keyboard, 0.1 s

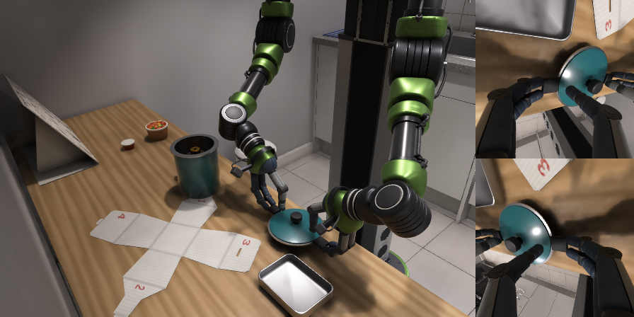R 54 575 735, 25 91 -33, -55 41 73, 34, tips 0 -26 145, 12 25 146, -12 25 147. L 148 574 606, -26 91 34, -54 -42 72, 34, tips 0 26 145, 12 -25 146, -12 -25 146. Base. Camera 1440, -4 51 86, 100 7 0

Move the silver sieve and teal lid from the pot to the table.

R> a1 f1 x15 L> d1 f1 w1 x15
